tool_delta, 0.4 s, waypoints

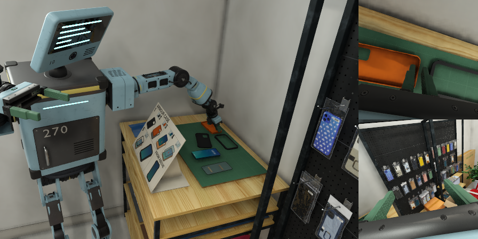R -317 317 664, 97 7 -25, -25 3 -97, 110. L 303 845 1562, 40 90 19, 42 0 -91, 15. Base. Camera 884, 3 45 89, 100 -6 0

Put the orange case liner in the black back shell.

R500500500500501499500 L497500508500500500500 B500500499
